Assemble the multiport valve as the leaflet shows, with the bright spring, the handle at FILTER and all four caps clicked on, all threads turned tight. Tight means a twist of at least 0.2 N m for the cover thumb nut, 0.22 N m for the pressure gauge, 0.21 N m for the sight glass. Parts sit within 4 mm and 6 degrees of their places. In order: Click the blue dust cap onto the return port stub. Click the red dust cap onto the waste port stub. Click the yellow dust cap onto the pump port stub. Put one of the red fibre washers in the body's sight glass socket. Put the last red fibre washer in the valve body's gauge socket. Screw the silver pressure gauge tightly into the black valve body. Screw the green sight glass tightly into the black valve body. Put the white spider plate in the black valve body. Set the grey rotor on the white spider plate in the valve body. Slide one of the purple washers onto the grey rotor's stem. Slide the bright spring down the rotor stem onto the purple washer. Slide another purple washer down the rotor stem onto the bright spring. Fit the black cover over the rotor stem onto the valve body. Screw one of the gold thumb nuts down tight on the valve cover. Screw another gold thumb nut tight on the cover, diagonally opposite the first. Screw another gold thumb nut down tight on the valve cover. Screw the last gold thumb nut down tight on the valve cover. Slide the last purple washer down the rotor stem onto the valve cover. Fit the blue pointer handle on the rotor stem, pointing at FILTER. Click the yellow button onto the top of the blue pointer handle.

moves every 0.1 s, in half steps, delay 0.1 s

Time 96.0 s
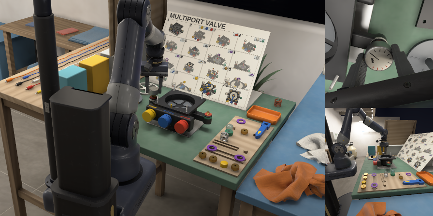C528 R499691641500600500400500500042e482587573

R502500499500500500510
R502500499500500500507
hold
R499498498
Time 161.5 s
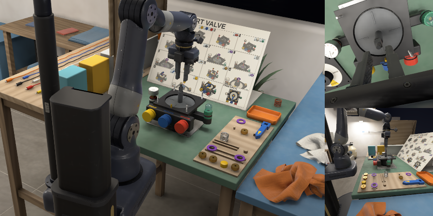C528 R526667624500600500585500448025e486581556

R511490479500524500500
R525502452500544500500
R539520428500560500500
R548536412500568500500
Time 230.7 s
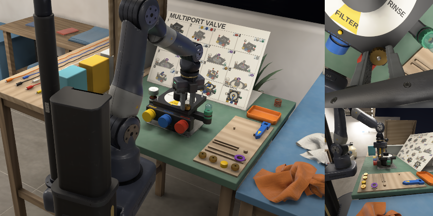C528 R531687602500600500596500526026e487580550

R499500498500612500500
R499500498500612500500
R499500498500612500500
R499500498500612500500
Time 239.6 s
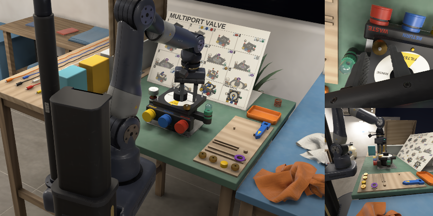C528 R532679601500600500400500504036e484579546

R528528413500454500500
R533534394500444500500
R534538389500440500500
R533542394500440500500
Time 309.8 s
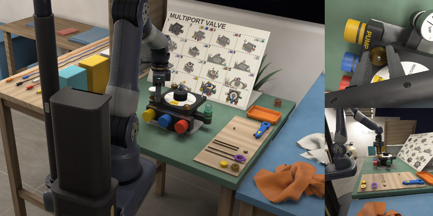C528 R503687619500600500510500599026e481580555

R500500500500612500500
R500500500500612500500
R500500500500612500500
R500500500500614500500
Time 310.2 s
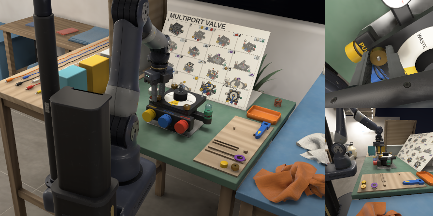C528 R503688619500600500581500559026e481580555

R500500500500612500500
R500500500500610500500
R500500500500612500500
R500500500500612500500
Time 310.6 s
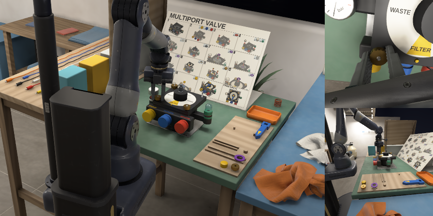C528 R503688619500600500598500479026e481581555

R500500500500612500500
R500500500500612500500
R500500500500612500500
R500500500500614500500
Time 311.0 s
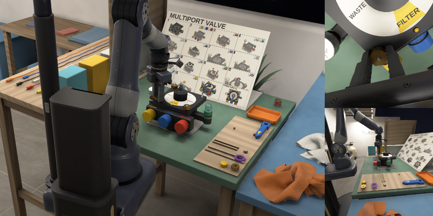C528 R503688619500600500549500413026e481581555

R500500500500614500500
R500500500500612500500
R500500500500610500500
R500500500500610500500
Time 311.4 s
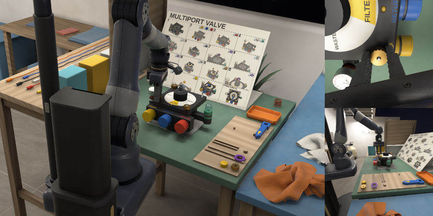C528 R503688619500600500466500406026e481581555

R500500500500612500500
R499500498500612500500
R499500498500604500500
R499500498500592500500
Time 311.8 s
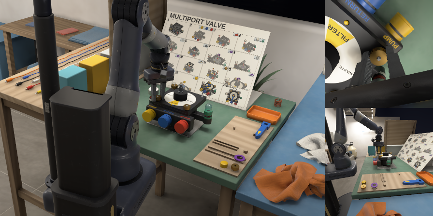C528 R503688619500600500408500462026e481580555

R499500498500564500500
R499500498500530500500
hold
hold
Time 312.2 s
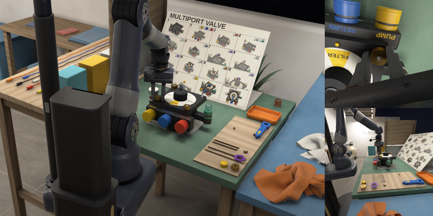C528 R503688619500600500400500509026e481580555

R499500498500500500510
R499500498500500500507
hold
hold
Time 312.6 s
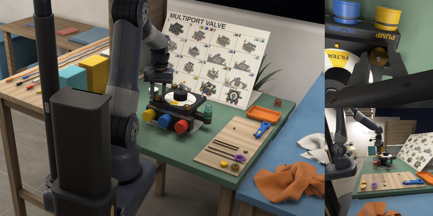C528 R503688619500600500401500510034e481580555

R502498499500492500500
R502498499500456500500
R500500500500418500500
R500500500500400500500
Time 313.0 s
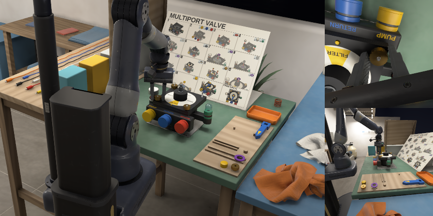C528 R503688619500600500400500496033e481580555

R500500500500394500500
R502498499500396500500
R501498497500394500500
R501500497500396500500
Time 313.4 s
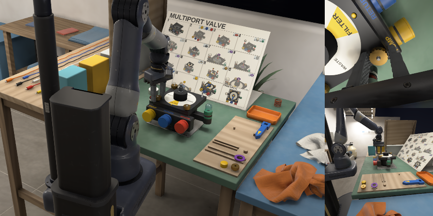C528 R503688619500600500432500427033e481581555

R500500500500396500500
R500500500500396500500
R499498498500396500500
R501498497500396500500
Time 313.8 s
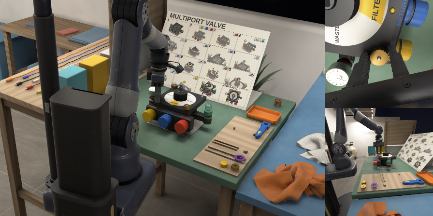C528 R503688619500600500503500400033e481581555

R502500499498394501500
R500500500498396501500
R500500500501396502500
R499498498501396502500
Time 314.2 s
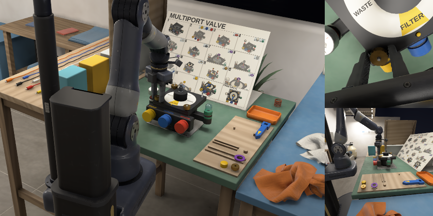C528 R503688619500600499573499432033e481581555

R501498497500396500500
R502500499502394499500
R500500500500398500500
R500500500500410500500
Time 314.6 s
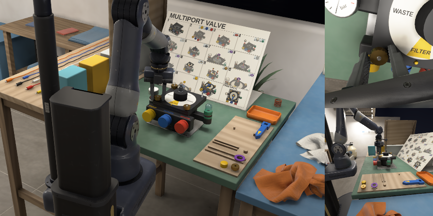C528 R503688619500600500600500504033e481581555

R500500500500426500467
R501498497500456500500
hold
hold
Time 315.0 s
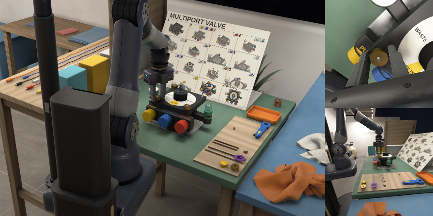C528 R503688619500600500584500555033e481581555

hold
hold
hold
hold
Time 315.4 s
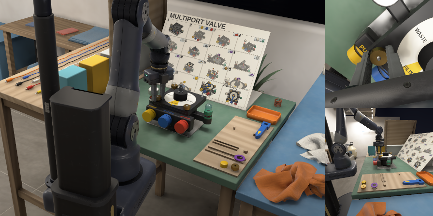C528 R503688619500600500583500556026e481581555

R500500500500508500500
R500500500500544500500
R500500500500582500500
R499500498500600500500
R499500498500604500500
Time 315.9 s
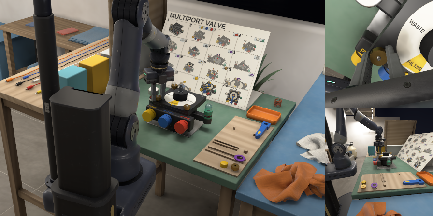C528 R503688619500600500596500526026e481581555

R499500498500606500500
R499500498500606500500
R499500498500606500500
R499500498500604500500
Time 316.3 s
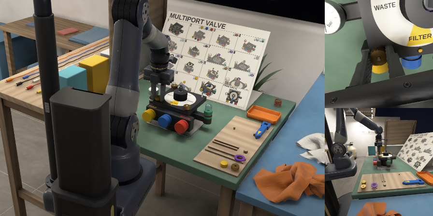C528 R503688619500600500587500450026e481581555

R499500498500604500500
R499500498500606500500
R499500498500604500500
R499500498500604500500
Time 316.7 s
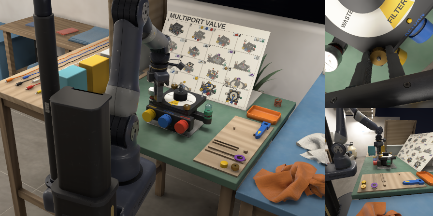C528 R503688619500600500525500403026e481580555

R499500498498606501500
R500500500498606501500
R502500499500604500500
R501500497500604500500
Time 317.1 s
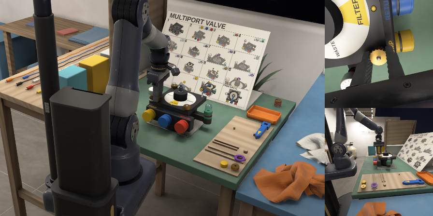C528 R503688619500600500450500414024e481581555

R499500498500594500500
R499500498500580500500
R499500498500548500500
R501500497500520500500
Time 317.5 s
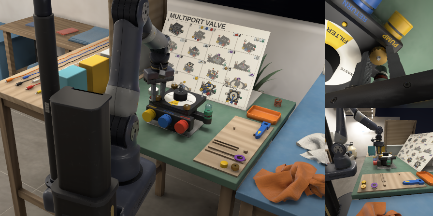C528 R503688619500600500407500463027e481580555

hold
hold
R499500498500502500510
hold
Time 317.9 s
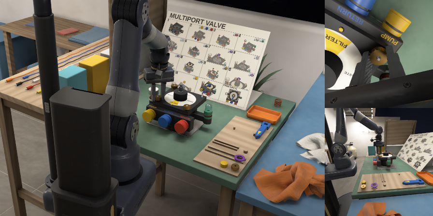C528 R503688619500600500404500471026e481580555

hold
hold
R502494499
R502482499
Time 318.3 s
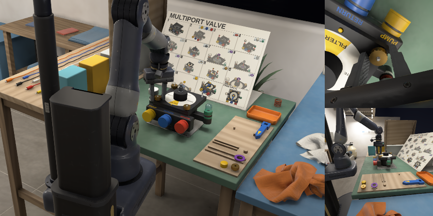C528 R503688619500600500404500472036e481580555

R502470499
R500462500500498500500
R500466500
R500474500
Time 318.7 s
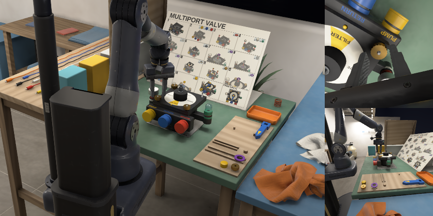C528 R503682619500600500404500471036e480580552

R502486499
hold
hold
R499500498
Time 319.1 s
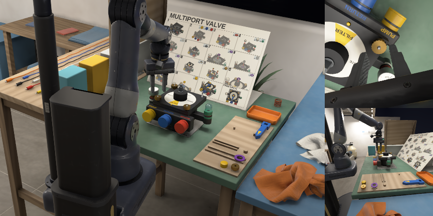C528 R503679619500600500404500471036e479579551

hold
R504490499500496500507
R509476497500488500500
R528472479500474500500
R558478449500456500500
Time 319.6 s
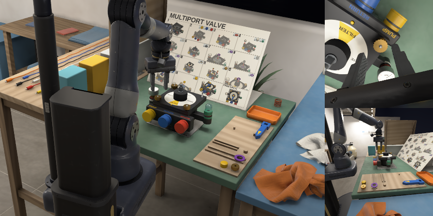C528 R505676619500600500407500464043e479579549

R577496425500446500500
R585514411500444500500
R583528408500448500500
R582534406499450498500
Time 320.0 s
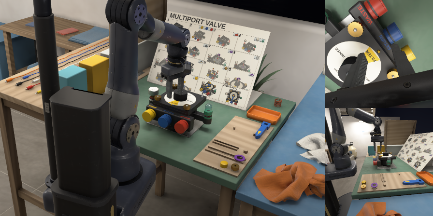C528 R521676602499600501427500432043e479578542

R584536403499448498500
R582536404499450498500
R584538403499450498500
R582536406497450499500
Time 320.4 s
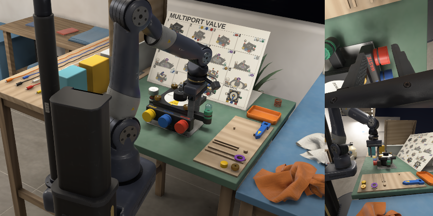C528 R538684582499600501458501409043e482578540

R582536404497450499500
R584536403499450498500
R582536406499450498500
R578536410497452499500
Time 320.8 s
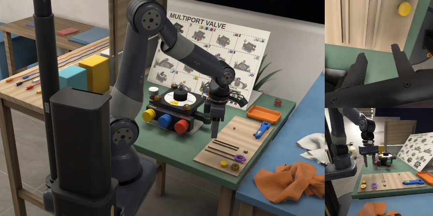C528 R556691561499600501494501400043e492580540

R569532421497458499500
R557526434499466498500
R541520451499474498500
R525512469499484498500
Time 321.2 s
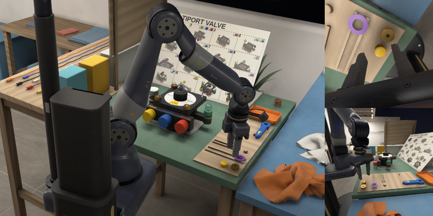C528 R569698545499600501523501403043e506584537

R513506484497492499500
R506502493497496499500
hold
hold
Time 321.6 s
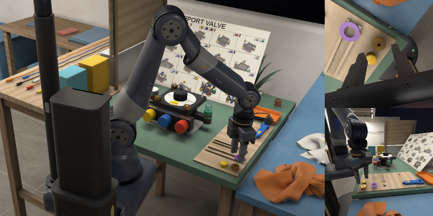C528 R572699542500600500529500404043e509585536

hold
hold
R498500501
hold
R499500503
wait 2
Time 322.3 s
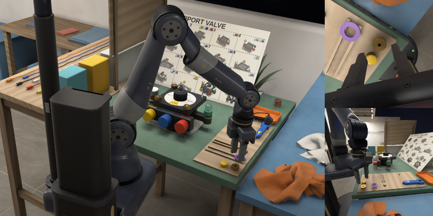C528 R572699542500600500529500404043e509585536

hold
R497510499500500500495
R497522499
R499536498
R499544498
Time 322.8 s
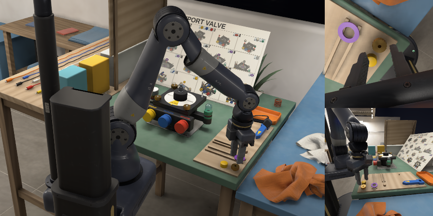C528 R571702542500600500529500404038e511586536

R499540498
R500530500
R498522501
R498514501
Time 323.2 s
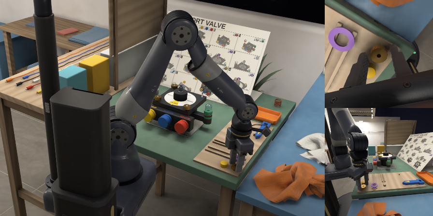C528 R571710542500600500529500404038e516589537

R500506500
hold
hold
R498498501502500499493
hold
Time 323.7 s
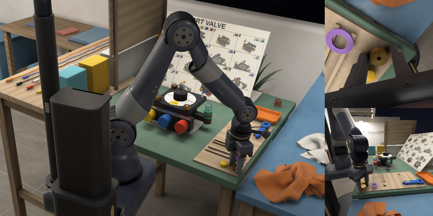C528 R571712542500600500529500404038e518589537

R499500498500500500493
hold
R500500500500500500493
hold
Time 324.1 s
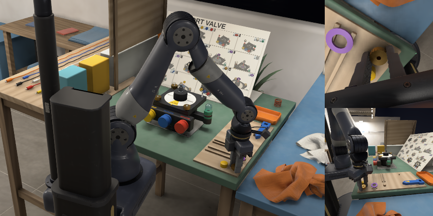C528 R571712542500600500529500404026e518589537

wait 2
R500484500
R499468503500496500500
R495458515500470500500
R490456531500442500500
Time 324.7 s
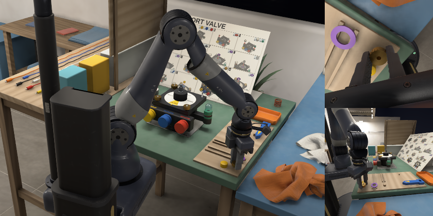C528 R571707542500600500533500406026e515588537

R486456550500426500500
R481458565500418500500
R477460577500414500500
R478464580500416500500
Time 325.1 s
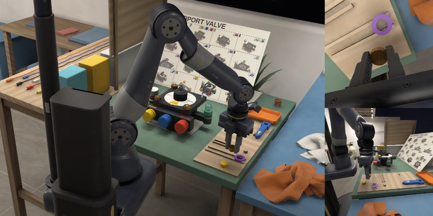C528 R568698554500600500579500439026e508585540

R477466583500416500500
R477466583501416502500
R476464586503414501500
R476466586502416499500
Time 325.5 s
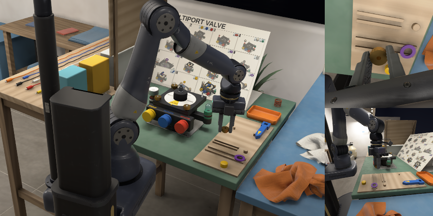C528 R564690572500600499600500499026e502583545

R476466586500416500500
R475466584501416502500
R477466583503414501500
R477466583502414499500
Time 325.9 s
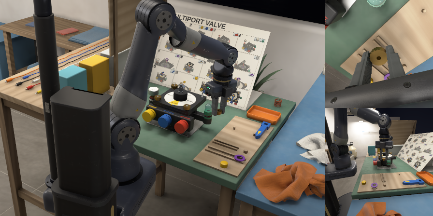C528 R559683591500600499581501559026e499583550

R476464586500414500500
R475466584500416500500
R475468584501416502500
R477472581501416502500
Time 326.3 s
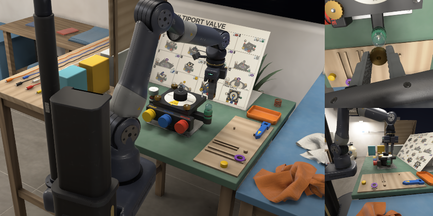C528 R554676609500600499528501596026e498584556

R480480578502414499500
R479490572502416499500
R483504557501426502500
R489518540501436502500
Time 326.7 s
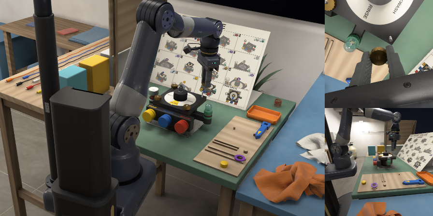C528 R549672626500600499466501594026e499587564

R494528524502454499500
R495532510502472499500
R498528501502488499500
R501522497500496500500
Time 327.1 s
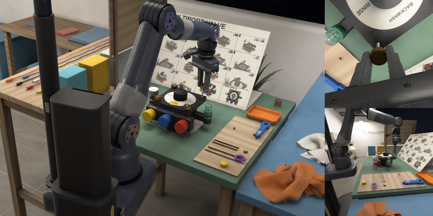C528 R548678631500600500439500579026e501590569

R501510497
hold
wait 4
R500498496
hold
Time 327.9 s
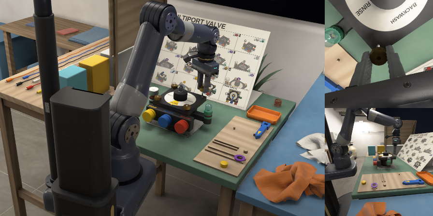C528 R548681631500600500439500579026e501590570

hold
hold
R499506498
R499514498
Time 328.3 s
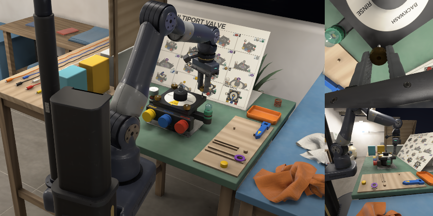C528 R549681630500600500439500579026e501590570

R499520498
R499520498
R500518500
R500514500
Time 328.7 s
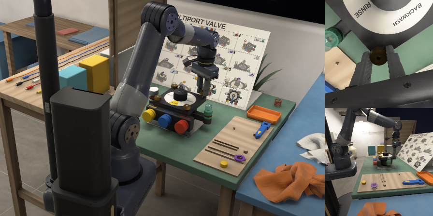C528 R549685630500600499439500579026e502591571

hold
hold
R499502498500548500490
R499500498500594500500
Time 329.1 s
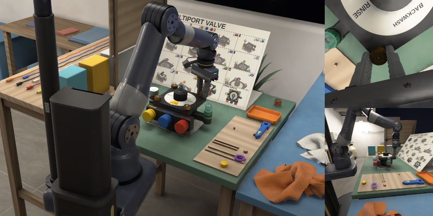C528 R548686630500600499442500581026e503591571

R499500498500612500500
R499500498500612500500
R499500498500612500500
R499500498500612500500
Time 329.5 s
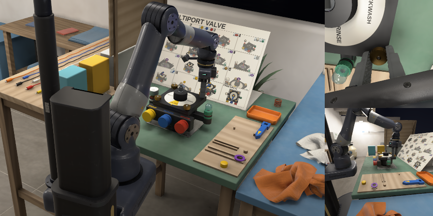C528 R548686630500600500521500598026e503591571

R499500498500612500500
R499500498500612500500
R499500498500612500500
R499500498500614500500
